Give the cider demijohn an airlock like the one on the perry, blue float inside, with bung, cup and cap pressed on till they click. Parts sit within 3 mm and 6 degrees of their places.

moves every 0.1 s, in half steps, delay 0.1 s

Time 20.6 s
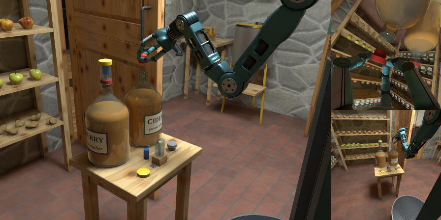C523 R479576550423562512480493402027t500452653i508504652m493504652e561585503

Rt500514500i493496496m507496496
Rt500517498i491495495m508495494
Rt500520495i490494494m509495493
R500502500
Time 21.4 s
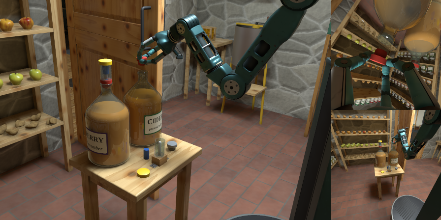C523 R479579550421559512480493402027t500452653i507504652m492504652e566588500

R503528499t500513497i493496496m507496499
R500526500t500516497i491495495m509495497
R500524500t500519497i489494494m510494494
R500522500
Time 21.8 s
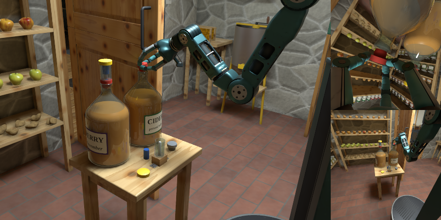C523 R479585549419557512480492402026t500453652i508504652m493504654e570590498

R500512500
hold
Rt500505500i496498497m502499496
Rt500507501i495497497m500500497
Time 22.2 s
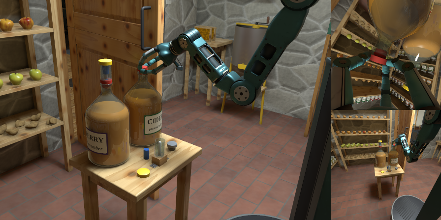C523 R480587549419557512480492402026t500453652i508504652m493504653e571590498

Rt500507500m499500498
Rt500503500i498499500m501500501
Rt500500499i501500501
R498498499t500499499i501501500m500500502
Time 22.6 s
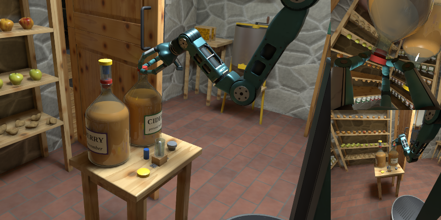C523 R480587549419557512480493402028t500452653i508505653m492505652e571590498

Rt500499499i501501499m499501500
Rt500498499i502501499m498501500
Rt500495500i507504500m494504500
Rt500490500i516509500m485509500
